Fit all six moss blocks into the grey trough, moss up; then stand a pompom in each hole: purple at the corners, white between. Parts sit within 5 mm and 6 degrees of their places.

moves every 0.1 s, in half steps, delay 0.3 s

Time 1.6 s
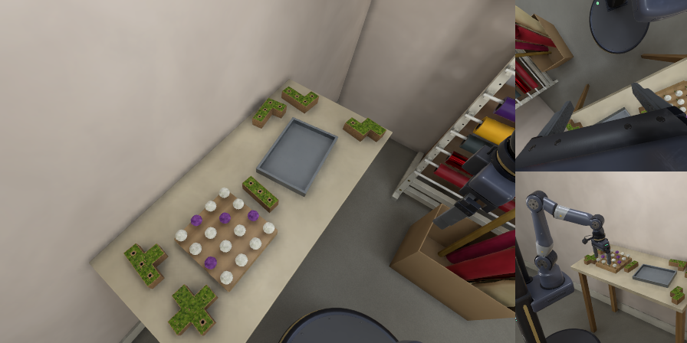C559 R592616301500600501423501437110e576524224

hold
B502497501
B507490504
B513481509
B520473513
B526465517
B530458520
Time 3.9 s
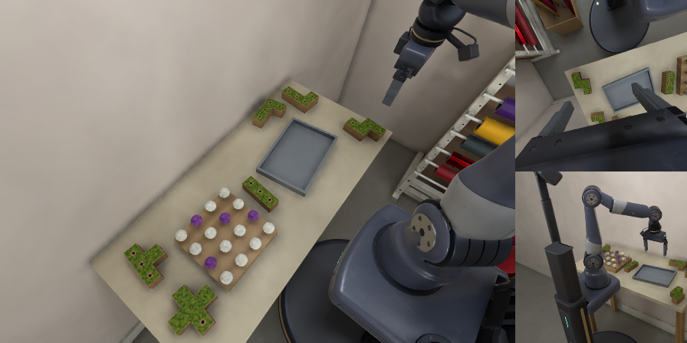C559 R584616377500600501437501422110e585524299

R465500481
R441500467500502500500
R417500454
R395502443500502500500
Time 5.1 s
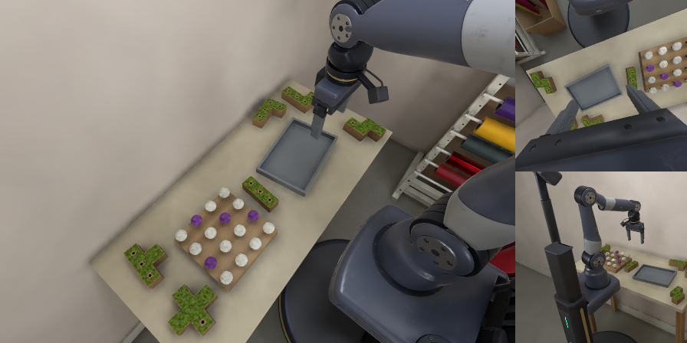C559 R535619351501600501435501424091e583523290

R382524437499504503500
R382528435
R381530438499502503500
R381532438
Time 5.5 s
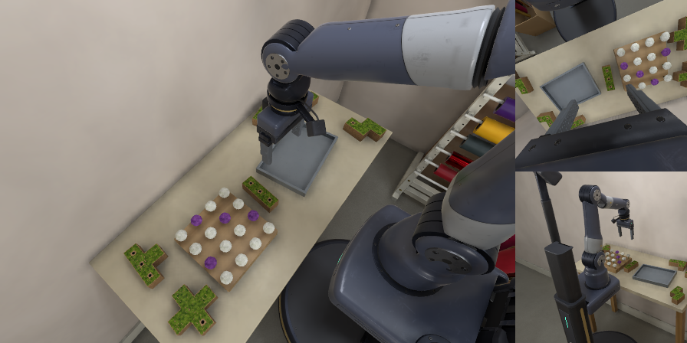C559 R509623337501600501433502425091e573524295

R383536439498502501500
R382542437498504501500
R385546438
R388552440
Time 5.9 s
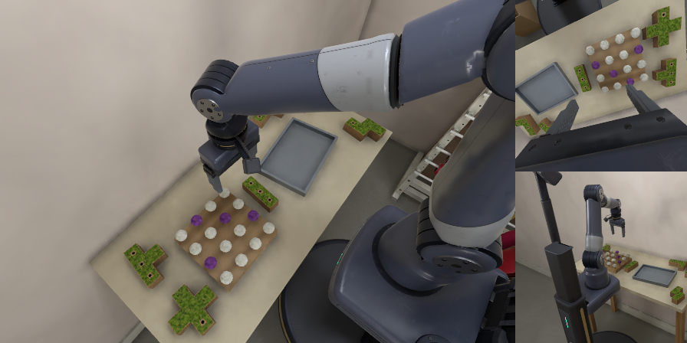C559 R483629323501600501432501427091e555529298

R391556443501502502500
R393564444
R396572445499502503500
R404582450
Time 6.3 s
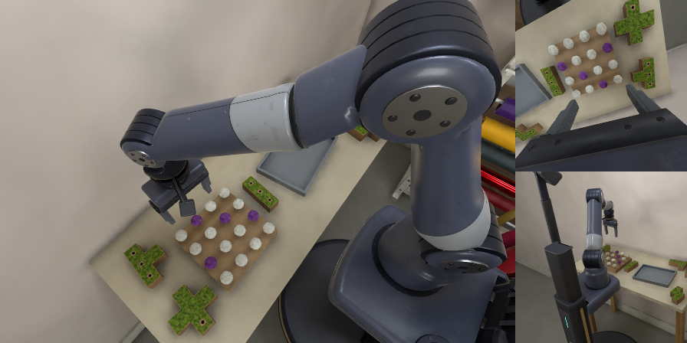C559 R458640310501600500431501428091e534540297

R413592456499502503500
R431600464
R450600476
R474582486
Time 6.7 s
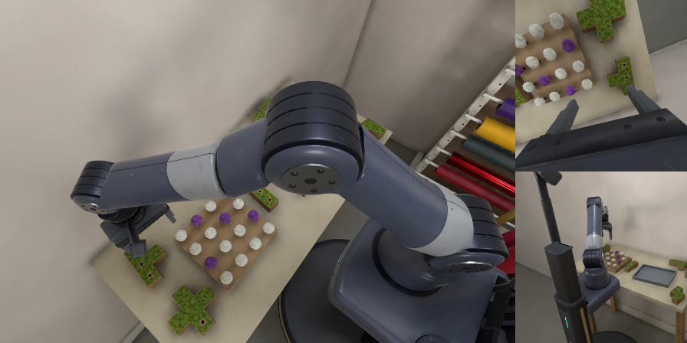C559 R436657298501600500430501429091e514558293

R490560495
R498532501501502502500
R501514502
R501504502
